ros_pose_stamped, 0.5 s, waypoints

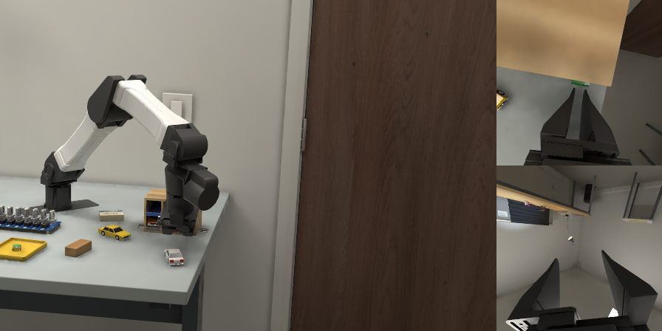R 350 -304 122, 98 4 -20, -11 94 -33, 75. L 427 430 27, -28 28 -92, 71 70 0, 16. Camera 1687 -492 515, -74 64 -21, 65 76 5
right_pose: {position: {x: 0.3499, y: -0.3042, z: 0.1219}, orientation: {x: -0.150, y: 0.760, z: -0.096, w: 0.625}}
right_gripper: {position: 0.0750}
left_pose: {position: {x: 0.4266, y: 0.4297, z: 0.0270}, orientation: {x: -0.378, y: -0.904, z: -0.079, w: 0.186}}
left_gripper: {position: 0.0156}

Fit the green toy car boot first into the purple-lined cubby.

right_pose: {position: {x: 0.3499, y: -0.3043, z: 0.1219}, orientation: {x: -0.150, y: 0.760, z: -0.096, w: 0.625}}
left_pose: {position: {x: 0.4148, y: 0.4375, z: 0.0221}, orientation: {x: -0.379, y: -0.901, z: -0.074, w: 0.198}}
left_gripper: {position: 0.0151}
